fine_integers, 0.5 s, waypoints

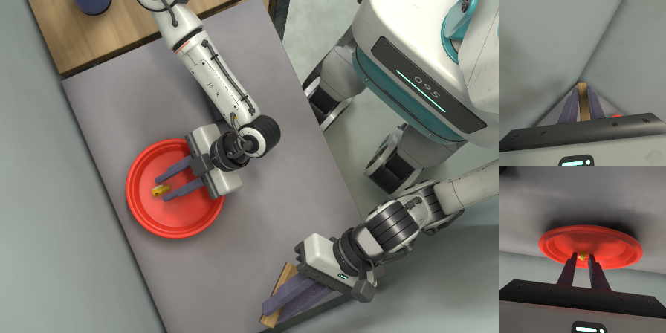R 538 -233 26, 69 -32 -65, 42 91 0, 28. L 559 65 209, 82 -11 -56, 21 -85 48, 21. Base. Camera 474 -67 1268, -6 -6 -100, -66 75 0
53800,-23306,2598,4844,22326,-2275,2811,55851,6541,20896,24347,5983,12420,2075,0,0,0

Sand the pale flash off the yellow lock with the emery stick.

53729,-23347,2347,4833,22326,-2264,10,55846,6536,20901,24343,5996,12453,0,-24,3,-3
